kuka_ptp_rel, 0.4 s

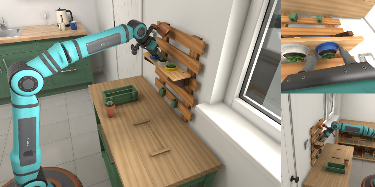R joints 3 9 73 4 56 -7, 888 -26 342, 66 3 -75, -5 100 -1, 71. Base. Camera 154 -843 767, 51 67 -54, 80 -61 0

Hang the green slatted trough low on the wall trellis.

PTP_REL {A1 0.06, A2 -1.38, A3 -0.41, A4 -0.22, A5 2.12, A6 -0.26}
